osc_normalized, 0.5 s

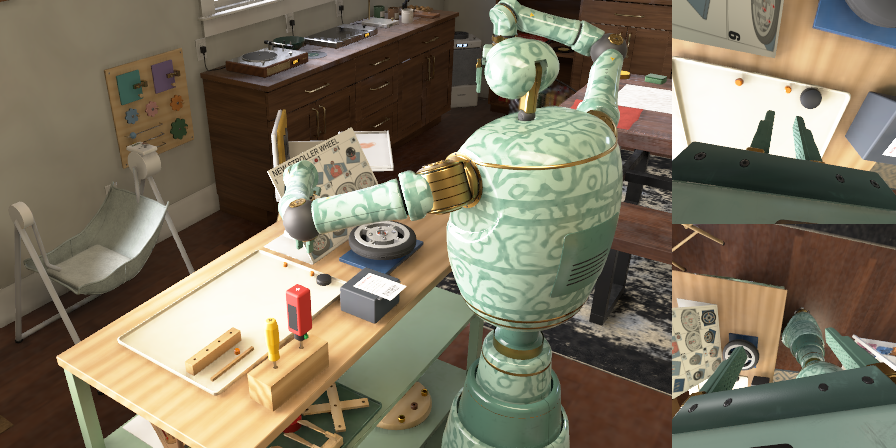R 408 -300 449, 0 0 -100, -74 -67 0, 110. L 493 331 108, 0 1 -100, -95 -31 0, 27. Base. Camera -917 1149 1050, 74 -48 -47, -56 -83 -3

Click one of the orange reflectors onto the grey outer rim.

[0.000, 0.000, 0.000, 0.000, 0.000, 0.000, -1.00, 0.011, -0.087, -0.353, 0.001, 0.003, 0.020, 0.51, 0.000, 0.000, 0.000]
